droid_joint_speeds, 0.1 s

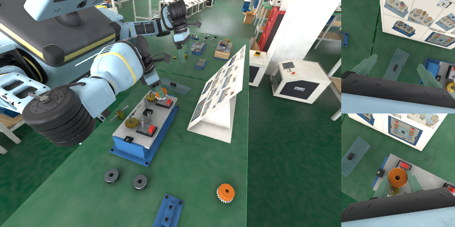R joints 125 17 -83 113 -104 83 58, 457 40 147, 31 25 -92, 64 -77 0, 46. L joints 107 63 -51 121 -97 106 53, 481 320 196, 31 0 -95, 1 -100 0, 110. Torso joints 348. Base. Camera 683 -446 533, -25 68 -69, 93 36 2

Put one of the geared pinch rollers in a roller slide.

[-0.13, 0.01, -0.10, 0.03, -0.17, -0.08, 0.03, 0.71, 0.00, -0.01, 0.00, -0.01, 0.00, 0.00, 0.00, 0.00, 0.000, 0.000, 0.000, 0.00]
